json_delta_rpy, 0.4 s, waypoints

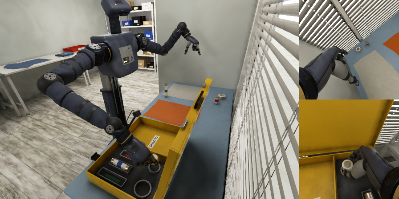R 569 -432 93, 22 45 -87, 90 -44 0, 23, tips 14 20 124, 14 71 126, 7 45 63, -10 43 56, -22 42 50. L 437 426 346, 0 0 -100, -100 0 0, 72, tips 15 12 123, 15 -106 124, 6 -44 75, -10 -40 66, -21 -39 60. Base. Camera 822 -791 622, -50 72 -48, 84 54 -7

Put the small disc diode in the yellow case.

{"right": {"position": {"x": 0.2, "y": 0.1, "z": -5.8}, "rotation": {"roll": -0.1, "pitch": 0.0, "yaw": 0.0}, "grip": 0.08, "thumb": {"thumb_x": 0.9, "thumb_y": 16.1, "thumb_z": -3.6}, "index": {"index_x": 2.2, "index_y": -15.6, "index_z": -3.3}, "middle": {"middle_x": 0.0, "middle_y": 0.1, "middle_z": 0.0}, "ring": {"ring_x": -0.1, "ring_y": 0.3, "ring_z": -0.3}, "little": {"little_x": 0.7, "little_y": -0.8, "little_z": 0.7}}, "left": {"position": {"x": -0.1, "y": 0.3, "z": -0.1}, "thumb": {"thumb_x": -0.1, "thumb_y": -0.3, "thumb_z": 0.1}, "index": {"index_x": 0.3, "index_y": -0.1, "index_z": 0.5}, "middle": {"middle_x": -0.1, "middle_y": 0.6, "middle_z": 0.5}, "ring": {"ring_x": 0.0, "ring_y": -0.2, "ring_z": 0.1}, "little": {"little_x": 0.2, "little_y": -0.4, "little_z": 0.9}}}
